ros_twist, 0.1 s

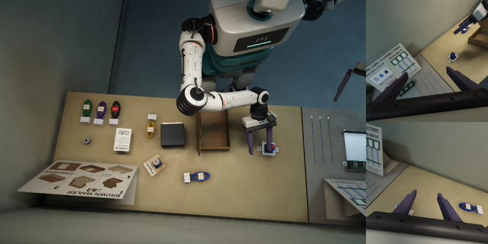R 530 -58 207, 72 0 -69, -2 -100 -2, 70. L 461 342 319, 65 -42 -64, -69 -67 -26, 128. Base. Camera 601 -433 1256, -25 7 -96, 25 97 1

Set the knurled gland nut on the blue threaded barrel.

right_twist: {linear: {x: 0.006, y: -0.254, z: 0.120}, angular: {x: -0.02, y: 0.10, z: -0.17}}
right_gripper: {position: 0.070}
left_twist: {linear: {x: 0.000, y: 0.000, z: 0.000}, angular: {x: 0.00, y: 0.00, z: 0.00}}
left_gripper: {position: 0.128}
cmd_vel: {linear: {x: 0.000, y: 0.000}, angular: {z: 0.00}}
